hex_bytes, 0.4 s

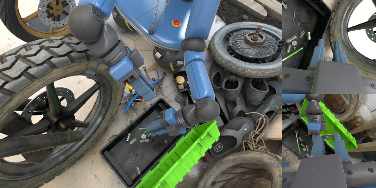R 45 438 188, 65 63 -43, 0 -56 -83, 24. L 78 677 133, -72 67 -17, -66 -61 43, 22. Camera 949, 5 92 38, 100 -6 0

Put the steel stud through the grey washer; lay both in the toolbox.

67284F82E7017604F9FED7815C4C02AAA836A3BC56
